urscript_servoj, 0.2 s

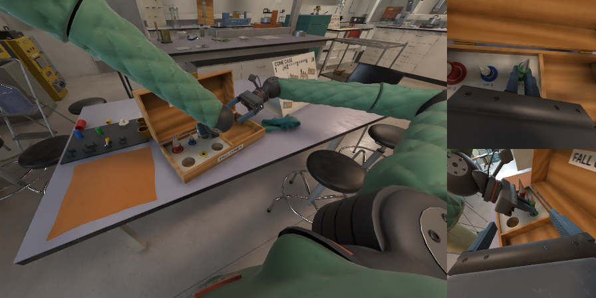R joints 107 85 -111 118 157 -56 -81, 607 -350 142, 3 93 -36, 100 -3 0, 110. L joints 128 -8 -124 114 68 -64 130, 640 -232 67, 71 1 -70, 0 -100 -1, 13. Torso joints 449. Base. Head -29 43. Camera 132 -47 464, 64 -35 -68, -48 -88 0
servoj([1.8726, 1.4781, -1.9401, 2.0569, 2.7333, -0.9772, -1.4080]) # right
rq_move(0) # right
servoj([2.2369, -0.1398, -2.1573, 1.9937, 1.1874, -1.1253, 2.2623]) # left
rq_move(225) # left
set_torso([0.449])
set_base([0.000, 0.000, 0.0000])
set_head([-0.5013, 0.7440])

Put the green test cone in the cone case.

servoj([2.2333, -0.1419, -2.1591, 1.9936, 1.1830, -1.1266, 2.2662]) # left
rq_move(254) # left
set_base([0.000, 0.000, -0.0002])
